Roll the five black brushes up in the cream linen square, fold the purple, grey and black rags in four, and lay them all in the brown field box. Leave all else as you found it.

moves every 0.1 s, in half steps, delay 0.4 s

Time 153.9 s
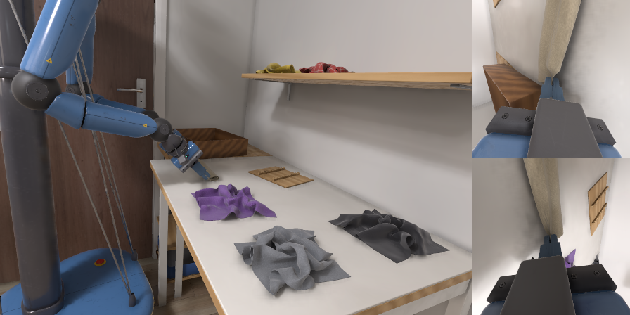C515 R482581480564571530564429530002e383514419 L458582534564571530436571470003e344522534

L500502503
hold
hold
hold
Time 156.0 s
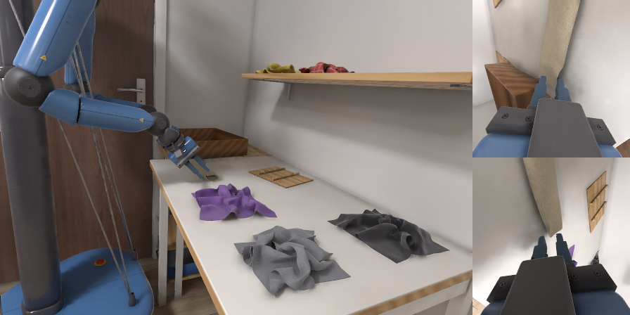C515 R479577478562573529566431531022e380512417 L454578532562573530434568469022e342521534

R503474485508518513500 L499474494486482502500
R504472483508522516500 L500472493482478502500
R505470479510524517500 L503470492480476503500
R506468477512526518500 L504468491478474504500
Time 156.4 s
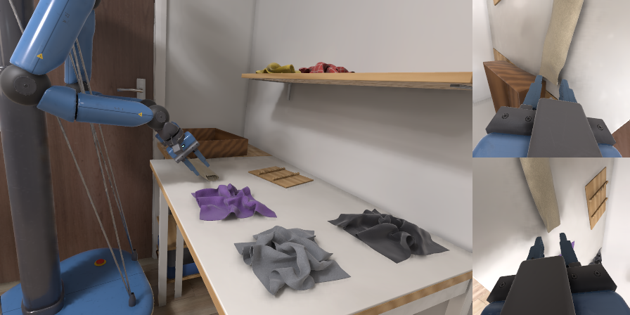C515 R478573476560575527570434527041e378511417 L453574531558576528433565463044e342521535

R508468479511526520500 L503468490478472504500
R508470481511526520500 L503470490478474504500
R508474481512526518500 L501474491479476505500
R507476483510522517500 L503476492482478502500
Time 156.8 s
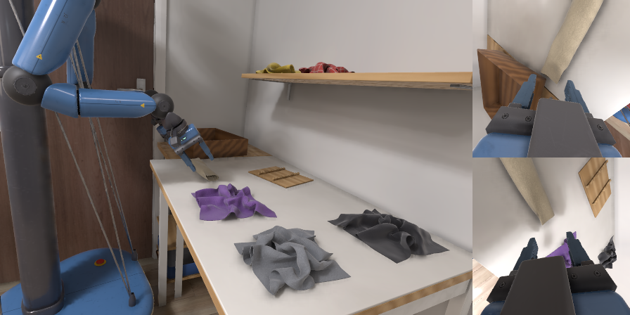C515 R479568472555580524580441512060e376512421 L453568530553580527439559447060e345522534

R506480485507518515500 L502480494484480501500
R503486490506514509500 L501486496489486502500
R502490494504510505500 L501490496493492503500
L501496498497496500500
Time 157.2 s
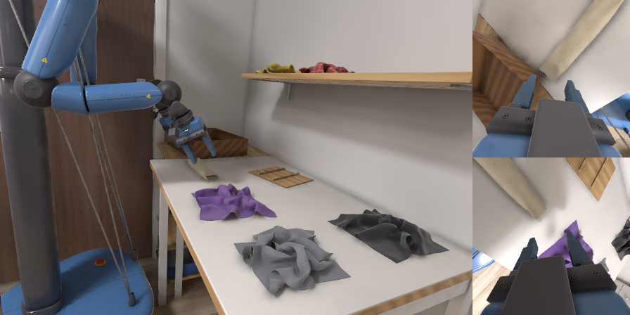C515 R481561467547586521588455488060e378514427 L454561527545587522452545425060e350522532

hold
R500500500
hold
hold
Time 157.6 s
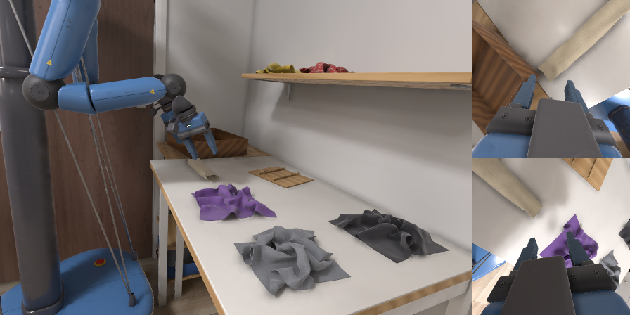C515 R481558465543588520590461478060e380515430 L454558526542589520459538417060e353522532

B499497499
B499491498
B498484496
B496477495
B495471494
B495466493
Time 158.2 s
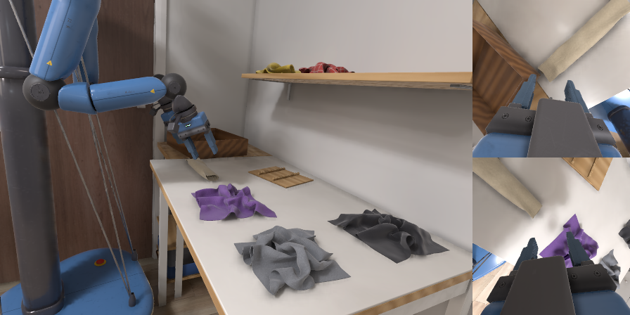C515 R481558465543588519590461479060e380515430 L454559526542588520459538417060e353522531

L499498497 B494461491
B493457490
B492454489
B492452489
